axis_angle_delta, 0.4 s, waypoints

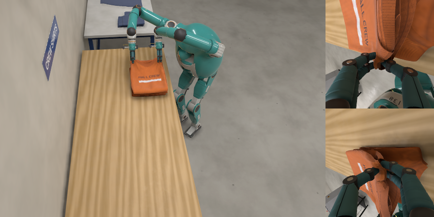R 484 -267 965, 33 38 -86, -56 -65 -50, 1, tips 0 -8 142, 12 9 145, -12 10 145. L 321 -130 967, 34 39 -86, -55 -66 -52, 3, tips 0 9 142, 12 -12 145, -12 -10 144. Base. Camera 1715 1168 2375, -52 -46 -72, -69 73 3

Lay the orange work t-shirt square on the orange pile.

right position: -1.8 -2.2 -3.6; rotation: 0.72 -0.64 0.26 1.8; gripper: 0.0; thumb: 0.0 2.1 -1.2; index: 0.0 -1.8 -0.9; middle: 0.0 -1.9 -0.9
left position: -2.0 -2.3 -3.6; rotation: 0.71 -0.70 0.09 1.7; gripper: 0.0; thumb: 0.0 -2.0 -1.2; index: 0.0 1.9 -0.9; middle: 0.0 1.7 -0.8
base: 0.0 0.0 0.0
